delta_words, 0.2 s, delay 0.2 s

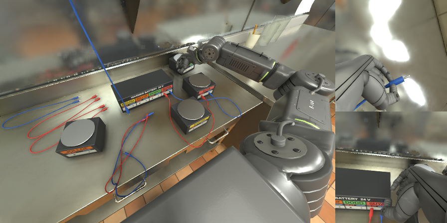R 49 343 541, -54 84 -8, -18 -3 98, 10, tips 15 24 90, 15 56 91, 6 37 63, -8 34 55, -18 33 50. L -194 -378 291, 64 -42 65, 77 30 -57, 1, tips 14 -28 91, 15 -47 92, 6 -37 55, -8 -36 49, -18 -35 44. Base. Head -30 51. Camera 554, 0 78 62, 100 0 0

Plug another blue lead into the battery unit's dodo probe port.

R right 0 open 1t500500500i500501500m500500500r500500499l500500501 L right 0 close 1t500496498i501505498m500500499r500500500l500500500 B500500500
